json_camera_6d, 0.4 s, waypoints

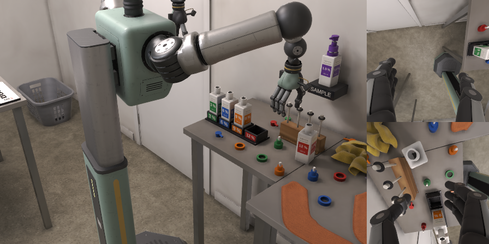R 394 -55 1460, 3 87 49, -86 27 -43, 71, tips 0 -45 145, 23 43 146, 0 43 147, -23 43 147. L -18 -400 1889, 3 88 48, 48 41 -78, 126, tips 0 76 145, 23 -74 147, 0 -74 147, -23 -74 147. Base. Camera 1720, -3 -87 -48
{"right": {"position": [0.394, -0.055, 1.460], "rotation": [0.506, 0.408, -0.760, -0.862, 0.269, -0.429], "gripper": 0.071, "thumb": [0.000, -0.045, 0.145], "index": [0.023, 0.043, 0.146], "middle": [0.000, 0.043, 0.147], "ring": [-0.023, 0.043, 0.147]}, "left": {"position": [-0.018, -0.400, 1.889], "rotation": [0.877, -0.255, 0.406, 0.479, 0.410, -0.777], "gripper": 0.126, "thumb": [0.000, 0.076, 0.145], "index": [0.023, -0.074, 0.147], "middle": [0.000, -0.074, 0.147], "ring": [-0.023, -0.074, 0.147]}, "base": [0.000, 0.000, 0.000]}

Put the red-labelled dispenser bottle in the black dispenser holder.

{"right": {"position": [0.464, -0.014, 1.414], "rotation": [0.764, 0.290, -0.577, -0.645, 0.389, -0.658], "gripper": 0.071, "thumb": [0.000, -0.045, 0.145], "index": [0.023, 0.044, 0.146], "middle": [0.000, 0.044, 0.147], "ring": [-0.023, 0.044, 0.147]}, "left": {"position": [-0.018, -0.400, 1.889], "rotation": [0.877, -0.255, 0.406, 0.479, 0.411, -0.776], "gripper": 0.126, "thumb": [0.000, 0.076, 0.145], "index": [0.023, -0.074, 0.147], "middle": [0.000, -0.074, 0.147], "ring": [-0.023, -0.074, 0.147]}, "base": [0.000, 0.000, 0.000]}
